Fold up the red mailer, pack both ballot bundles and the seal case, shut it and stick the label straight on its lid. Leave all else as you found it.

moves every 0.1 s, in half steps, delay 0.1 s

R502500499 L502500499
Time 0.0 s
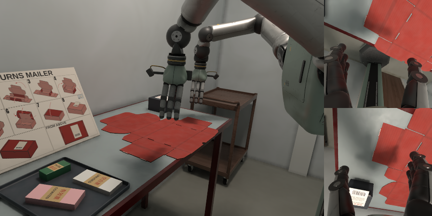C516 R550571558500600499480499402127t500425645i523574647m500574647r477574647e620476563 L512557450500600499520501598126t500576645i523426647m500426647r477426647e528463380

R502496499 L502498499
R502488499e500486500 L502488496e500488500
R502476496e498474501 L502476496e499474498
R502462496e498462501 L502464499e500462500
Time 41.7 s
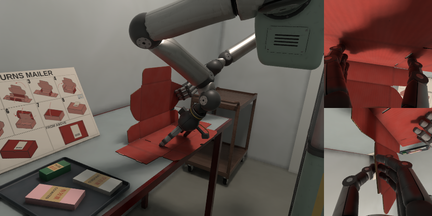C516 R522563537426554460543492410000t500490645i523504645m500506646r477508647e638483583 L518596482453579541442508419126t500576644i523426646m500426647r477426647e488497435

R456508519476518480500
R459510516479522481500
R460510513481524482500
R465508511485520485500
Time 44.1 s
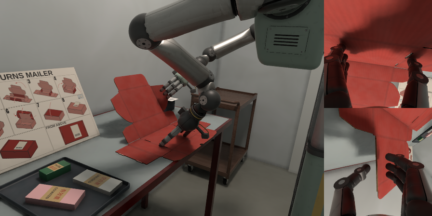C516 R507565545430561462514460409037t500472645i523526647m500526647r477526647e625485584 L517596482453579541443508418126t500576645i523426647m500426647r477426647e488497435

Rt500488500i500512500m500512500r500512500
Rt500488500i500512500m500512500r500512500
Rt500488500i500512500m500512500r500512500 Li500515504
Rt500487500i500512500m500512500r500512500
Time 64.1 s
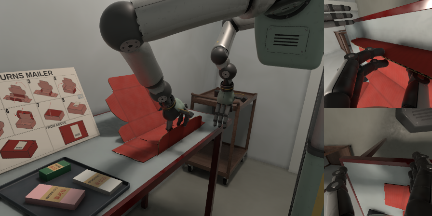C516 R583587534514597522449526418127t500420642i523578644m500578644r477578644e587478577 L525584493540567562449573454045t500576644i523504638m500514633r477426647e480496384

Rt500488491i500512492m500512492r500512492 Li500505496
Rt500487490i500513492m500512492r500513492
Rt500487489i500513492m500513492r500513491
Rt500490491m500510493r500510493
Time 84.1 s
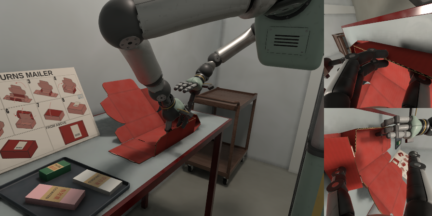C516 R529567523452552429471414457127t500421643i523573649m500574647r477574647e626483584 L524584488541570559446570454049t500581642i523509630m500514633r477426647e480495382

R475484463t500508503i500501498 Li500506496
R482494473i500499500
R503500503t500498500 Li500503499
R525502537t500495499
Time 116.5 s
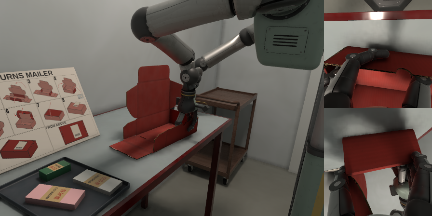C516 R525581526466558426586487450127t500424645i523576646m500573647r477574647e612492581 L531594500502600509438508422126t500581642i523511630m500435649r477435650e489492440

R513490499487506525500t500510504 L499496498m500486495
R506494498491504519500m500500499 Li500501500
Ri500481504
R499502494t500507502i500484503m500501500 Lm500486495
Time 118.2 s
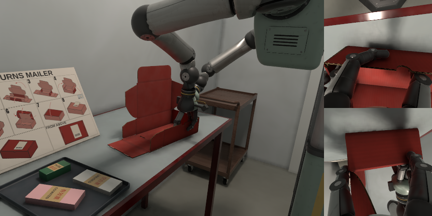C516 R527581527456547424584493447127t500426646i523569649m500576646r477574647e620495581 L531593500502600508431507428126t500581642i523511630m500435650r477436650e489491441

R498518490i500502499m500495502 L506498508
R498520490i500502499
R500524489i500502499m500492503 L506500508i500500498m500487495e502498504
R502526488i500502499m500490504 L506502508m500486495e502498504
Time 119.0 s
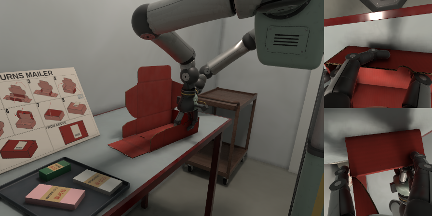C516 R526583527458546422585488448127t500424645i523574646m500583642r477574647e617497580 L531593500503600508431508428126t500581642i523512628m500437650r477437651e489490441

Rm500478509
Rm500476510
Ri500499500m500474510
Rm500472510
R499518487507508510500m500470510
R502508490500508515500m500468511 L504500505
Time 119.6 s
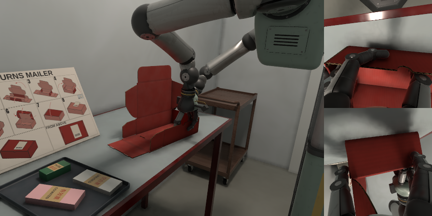C516 R526584527458546421585488448127t500424645i523574647m500583642r477574647e617497580 L531593500503600509431508428126t500581642i523510629m500437650r477437651e489490441

R503498492493510520500m500467511
R503492492491512524500m500468510 L502498504
R499486494491512524500m500469508 Li500501500
R499484494491510519500 Li500502500
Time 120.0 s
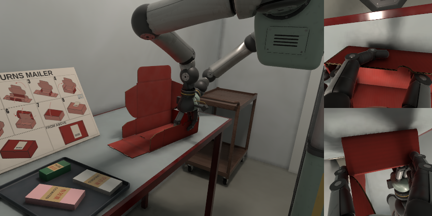C516 R528582527453536419584492447127t500423645i523574647m500574647r477574647e621499579 L531593500502600508431508428126t500581642i523510630m500437650r477437651e489490441

R499486494491508515500 Li500503500
Rt500502500m500486502 L507500501i500503500m500486495
Rt500502500m500498500 Li500503499m500486495
Rm500503500
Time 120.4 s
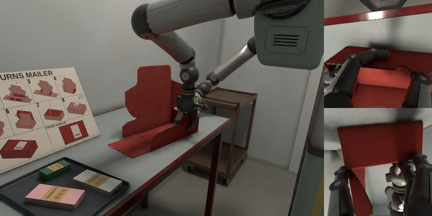C516 R528579527448526419583496445109t500424645i523576646m500550653r477574647e624501579 L531592500503600508431508428126t500581642i523512630m500435649r477435650e489490441

Rt500501500m500508499
Ri500497502m500503499
Rm500502499
Rm500500499
Ri500497501
hold
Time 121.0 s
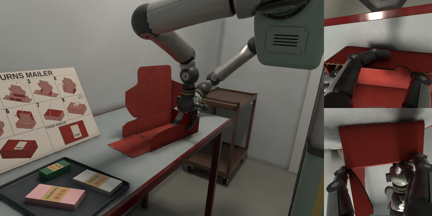C516 R528579527447526419583496445111t500425645i523577645m500554651r477574647e624501579 L531592500503600508431508428126t500581642i523513630m500434649r477435650e489490441

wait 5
R499506492 L503500503
R497510493 L504500505
R497514493 L507502506
R496516491
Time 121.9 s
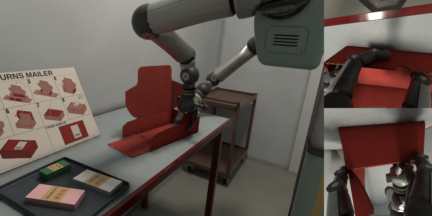C516 R528580527448526419583496445112t500425645i523578645m500554651r477574647e624502578 L531593500502600508431507428126t500581642i523514630m500434650r477435650e490490441

R498518490i500495502m500499500 L505502507
R500522489i500494503 L505504507
R500526489i500495502m500499500
R501528491i500497502 L505504507i500496501m500488496
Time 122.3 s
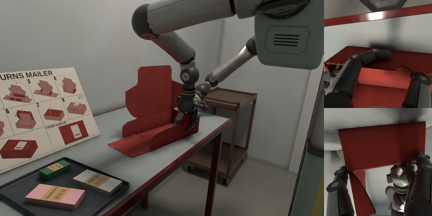C516 R527580527449525418584494446113t500425645i523580644m500556651r477574647e622503578 L531593500503600508431508428126t500581642i523514629m500435650r477436650e489490441

R502528490i500496502 L505504507i500494500m500486495
hold
Li500494501
hold
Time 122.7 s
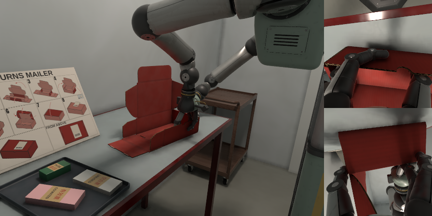C516 R527581527449525418584493446114t500425645i523582643m500557650r477574647e621504578 L531593500503600508431508428126t500581642i523509629m500436650r477436650e490490441

Li500499502
hold
R503522492
R502514495
R498504496 L504502505
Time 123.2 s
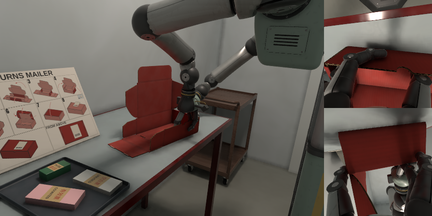C516 R527581527449525418584493446114t500425645i523582643m500557650r477574647e621504578 L531593500503600508431508428126t500581642i523507631m500436650r477436650e490490441

R496496500
R494490501
R496490500502502506500 L505500502500498500500
R496494495500500504500 L509500501500496500500i500507497m500487495
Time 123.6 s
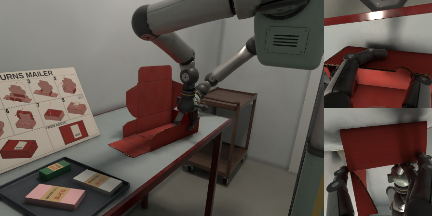C516 R526580528448527419583495445114t500425645i523582642m500556651r477574647e622502578 L531593501503600508431508428126t500581642i523507631m500435650r477435650e490491441

R495498493499496503500i500493503m500499500 L513502499500492500500i500506498m500486495
R497500493501494502500i500495502 L518502501500490500500i500503499m500486495
R496500491501492502500i500494503 L520502502500488500500m500486494
R498500490498490501500 L522502501500488500500i500499500m500487495
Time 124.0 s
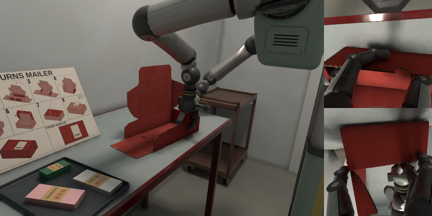C516 R526579528452526416586496449114t500425645i523583642m500556651r477574647e620502578 L533593501502600508435508424126t500581642i523512629m500433650r477434650e490491442

R498500490498490501500 L520502500502488499500m500488495
R498500490500492500500 L518504501502488499500m500487495
R498500490500494500500 L516502502500490500500
R499500492498496501500 L513502501500494500500
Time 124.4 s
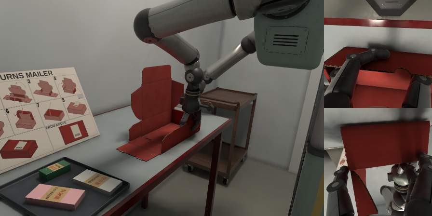C516 R527579527459526412590497457114t500425645i523584642m500556650r477574647e615501579 L536593501502600509442508419126t500581642i523511629m500433649r477434650e491493442

R501500497 L503504492
R503498501 L496504485
R505498507 L491502478
R508498508i500495503 L491502478m500493496
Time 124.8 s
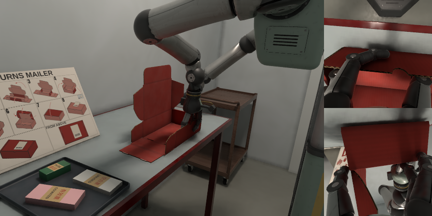C516 R527579528462526411592497460113t500425645i523583642m500556651r477574647e614500579 L536593499501600509445508417126t500581642i523511629m500427647r477434650e491493442

Ri500496502 L492502486m500495497
Lm500503501
R502502499 Lm500505502
Li500499500
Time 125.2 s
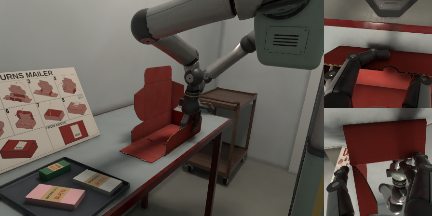C516 R528578529461526412591496459113t500425645i523578645m500555651r477574647e615500579 L535593497501600509445508417126t500581642i523511629m500421644r477434650e489493439

Li500499501
hold
Lm500501501
L501502497
L500502496500498500500i500500499
R501500497
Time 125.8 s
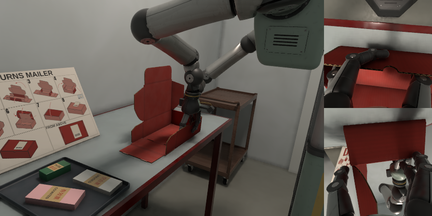C516 R528579529461525412591496459113t500425645i523577645m500555651r477574647e615500579 L535593497501600509445508417126t500581642i523510630m500425647r477434650e489493439

L501500497
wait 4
R501500497
hold
hold
R503500501i500495501m500507499r500499500 L498498496
R509492520t500499500i500497501m500518496r500501500 L499478494
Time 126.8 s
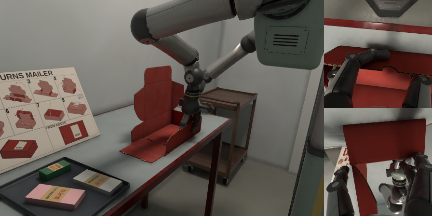C516 R528578529461525412591496459113t500425645i523577645m500555651r477574647e615500579 L535593496501600509445508417126t500581642i523511629m500426647r477434650e489493439

R516482541499502498500m500517496r500501500 L499456492
R528476549497504493500 L494436485
R536474543496508486500 L484428474e474438481
R532474523493514479500 L470440461496500502500e473424477
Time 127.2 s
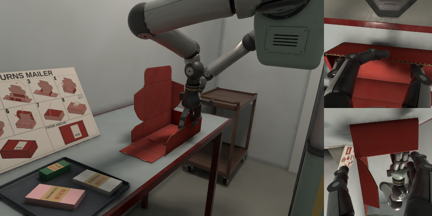C516 R532575537460526412590494457127t500424645i523574646m500572647r477575647e618497580 L534584495501600509445508417126t500581642i523511629m500426647r477434650e487488437

R521478504491518473500 L456460447493500503500e473442464
R516484491490518472500 L444480441491500504500e476450458
R512486486490518472500 L438498437489500505500e483452466
R510486483490518472500 L436502438487500506500e484464463
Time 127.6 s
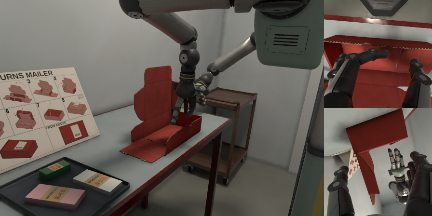C516 R537570539455528415582475448127t500424645i523574646m500573647r477575647e629493581 L524575485499600505445504416126t500581642i523511629m500426647r477434650e481475430

R510486483490520472500 L438502437487500506500e484478457
R510486483490520472500 L440504436487498506500e486486456
R512484482489518470500e518490501 L436502438488498507500e488486457
R510484483490518472500 L437502440488500507500e488488457
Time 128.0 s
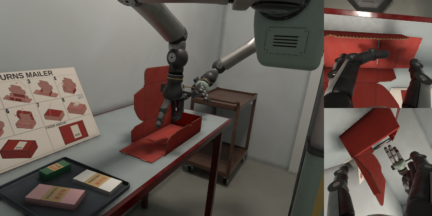C516 R539567536450533420565454440127t500424645i523574646m500573647r477575647e637491581 L511575471495600496446494416126t500581642i523511629m500426647r477434650e478469421

R510488483490518472500e518494501 L438506437487500506500e491490458
R511486484490518472500e513494501 L438504437487498506500e493488459
R511484484491520473500 L437502440490498507500
R511484484491520473500 L436504438490500507500
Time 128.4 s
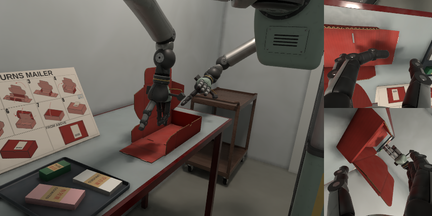C516 R540564533447538424545437437127t500424645i523574646m500573647r477575647e643487581 L497575458491599487447484417126t500581642i523511629m500426647r477434650e475466412

R510486483490518472500 L439506439490500507500
R507484482490518472500 L434512443492500506500
R510486483490518472500 L430520449493500503500e498500466
R509486481490518472500 L427526457
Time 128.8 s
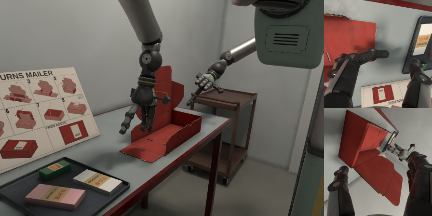C516 R542560530445544429521425437127t500424645i523574646m500573647r477575647e648484580 L482576445487597480448476418126t500581642i523511629m500426647r477434650e474466402

R507484480490518472500 L426528475499500503500
R502486473490518472500 L426528499
R494490466491518473500 L425524523
R475496448492512482500 L428522540
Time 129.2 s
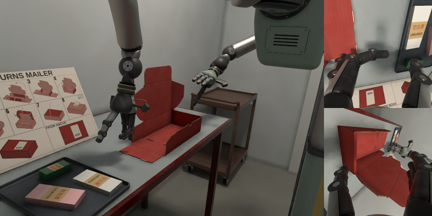C516 R543557525446551433495419442127t500424645i523574646m500574647r477575647e650482580 L466582440486597478448474419126t500581642i523511629m500426647r477434650e474468398

R457504429495506489500 L434518548
R446510419e430542508 L457516562
R443516418e424546505 L480512570
R448536431e425550497 L506506559
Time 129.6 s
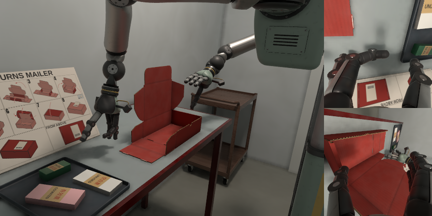C516 R535557511447554434483417446127t500424645i523574646m500574647r477575647e640488581 L452586451486597478448474419126t500581642i523511629m500426647r477434650e475472410

R458560442 L518502542
R467570458 L516500522
R477574471
R489568485
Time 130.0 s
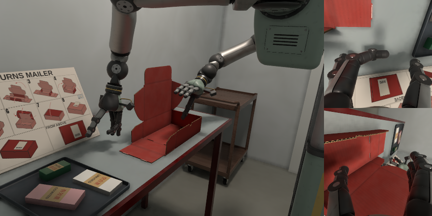C516 R525568499447553434483417446127t500424645i523574646m500574647r477575647e626499579 L454587460486597478448474419126t500581642i523511629m500426647r477434650e477474419

R500562496
R503548501
R504536498
R504526498
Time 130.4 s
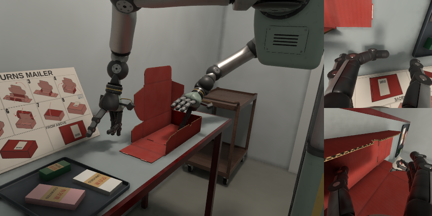C516 R523580497447553434484417446127t500426645i523574646m500574647r477575647e622506576 L454587460486597478448474419126t500581642i523511629m500426647r477434650e477474419

Rt500494498
Rt500491497
R501518493496500500500t500488496
Rt500487495
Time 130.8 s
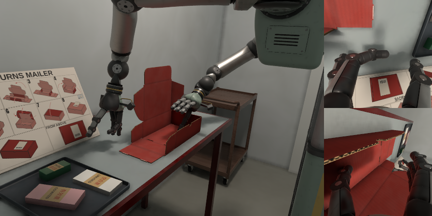C516 R523582498447555436483419444124t500432648i523574646m500574647r477575647e622506576 L454587461486597478448474419126t500581642i523511629m500426647r477434650e477474419

Rt500485494 Li500500501
Rt500484493 Lt500504498i500487510m500496498r500494498
Rt500482492 Lt500512493i500458521m500486492r500481492
Rt500482491 Lt500518487i500410510m500477486r500474486
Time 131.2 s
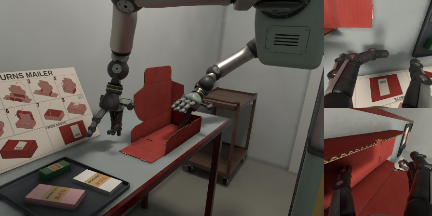C516 R523581498447556436483419444125t500431648i523574646m500574647r477575647e621506576 L454587460486597478448474419126t500581642i523508632m500425647r477433649e477474419

Rt500481490 Lt500518485i500412495m500477484r500472482
Rt500481490 Lt500513488i500430478r500480485
Rt500480490 Lt500506494r500488491
Rt500479490 Lt500504497
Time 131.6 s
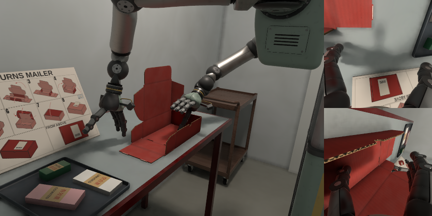C516 R523581498447556436483419444127t500429647i523574646m500574647r477575647e621506576 L454587460486597478448474419126t500599629i523414640m500401631r477403633e477474419

Rt500479489 Lt500504496
Rt500479488 Lt500502497i500498498
Rt500478488 L504502498
Rt500478488 L520502491
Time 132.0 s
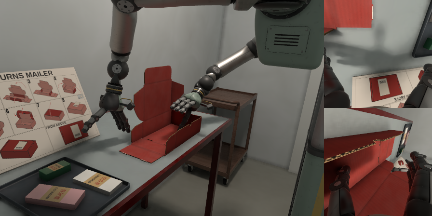C516 R523581497447555436483419444127t500428646i523574646m500574647r477575647e621506576 L454587460486597478448474419126t500602626i523398629m500399630r477397628e477474419

Rt500477488 L540502483500498500500
L559502475501498502500
Rt500477487 L570502474504500505500
L575502483506500508500
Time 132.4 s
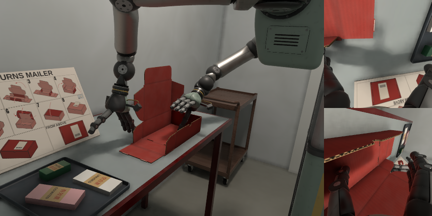C516 R523581497447555435483419445127t500427646i523574646m500574647r477575647e621506576 L462587457485597478449474418126t500602625i523398629m500399630r477397628e476474415

Rt500477486 L576502494507500512500
L576502509508500514500e502506510
Rt500476486 L575504522511500515500e505504533
Re499506498 L568504536512500517500e511510550
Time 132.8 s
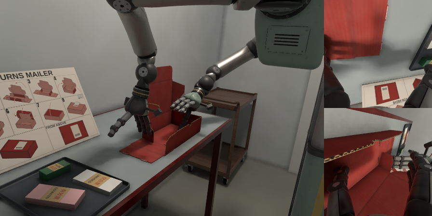C516 R523581497447555435483419444127t500426645i523574646m500574647r477575647e621506576 L478587455477596484452474416126t500602625i523399629m500399630r477397629e476475412

Rt500477487 L557504547511502515500i500499499e517518560
L531502552506502508500
Rt500478488 L507502541r500496496
L497500499498500494500r500496496
